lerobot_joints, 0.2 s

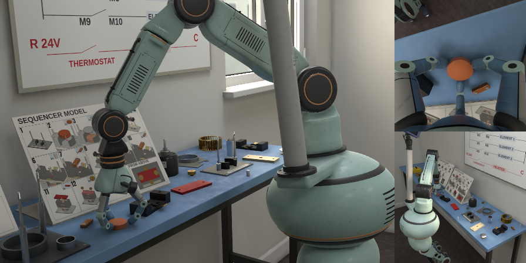R joints -53 43 100 -12 33 17, 285 418 6, 0 0 -100, 70 71 0, 49, tips 0 -34 135, 27 16 133, -27 16 133. Torso joints 279. Base. Camera -560 1165 445, 60 -77 -19, -79 -61 -4
{"j1.pos": -53.3, "j2.pos": 43.0, "j3.pos": 99.9, "j4.pos": -11.7, "j5.pos": 32.9, "j6.pos": 17.3, "grip.pos": 34, "thumb_x.pos": 0.0, "thumb_y.pos": -33.9, "thumb_z.pos": 135.0, "index_x.pos": 27.2, "index_y.pos": 15.9, "index_z.pos": 133.1, "middle_x.pos": -27.3, "middle_y.pos": 15.9, "middle_z.pos": 133.1, "t1.pos": 278.6, "forward.pos": 0.0, "left.pos": 0.0, "turn_left.pos": 0.0}

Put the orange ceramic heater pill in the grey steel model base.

{"j1.pos": -53.4, "j2.pos": 43.2, "j3.pos": 99.9, "j4.pos": -11.7, "j5.pos": 32.6, "j6.pos": 17.5, "grip.pos": 30, "thumb_x.pos": 0.0, "thumb_y.pos": -31.4, "thumb_z.pos": 132.5, "index_x.pos": 22.7, "index_y.pos": 13.4, "index_z.pos": 132.7, "middle_x.pos": -24.2, "middle_y.pos": 14.4, "middle_z.pos": 132.6, "t1.pos": 278.6, "forward.pos": -0.1, "left.pos": 0.2, "turn_left.pos": 0.0}
